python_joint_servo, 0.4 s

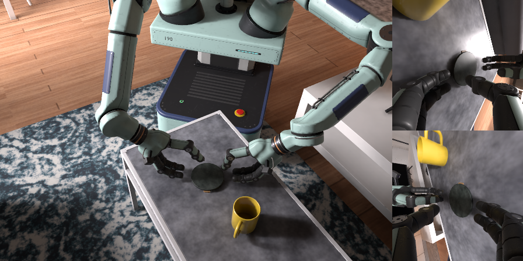R joints -13 74 -25 74 44 75 18, 651 33 467, -13 76 -64, 11 -63 -77, 74, tips 0 -50 177, 15 48 178, -15 47 178. L joints 54 74 56 95 141 -47 -54, 624 173 451, 12 -66 -74, 12 -73 67, 30, tips 0 27 176, 15 -25 178, -15 -25 178. Torso joints 202. Camera 1311 224 1378, -65 -16 -74, -26 97 2
right.servo_j([-0.229, 1.295, -0.437, 1.294, 0.766, 1.307, 0.321])
right.gripper.move(0.074)
right.move_thumb(0.000, -0.050, 0.177)
right.move_index(0.015, 0.048, 0.178)
right.move_middle(-0.015, 0.047, 0.178)
left.servo_j([0.941, 1.293, 0.970, 1.655, 2.461, -0.827, -0.935])
left.gripper.move(0.030)
left.move_thumb(0.000, 0.027, 0.176)
left.move_index(0.015, -0.025, 0.178)
left.move_middle(-0.015, -0.025, 0.178)
torso.move(0.202)

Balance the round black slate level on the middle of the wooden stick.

right.servo_j([-0.211, 1.164, -0.468, 1.327, 0.645, 1.414, 0.333])
right.gripper.move(0.091)
right.move_thumb(0.000, -0.059, 0.177)
right.move_index(0.015, 0.057, 0.178)
right.move_middle(-0.015, 0.057, 0.178)
left.servo_j([1.032, 1.189, 1.080, 1.689, 2.580, -0.969, -0.927])
left.gripper.move(0.047)
left.move_thumb(0.000, 0.037, 0.176)
left.move_index(0.015, -0.036, 0.178)
left.move_middle(-0.015, -0.035, 0.178)
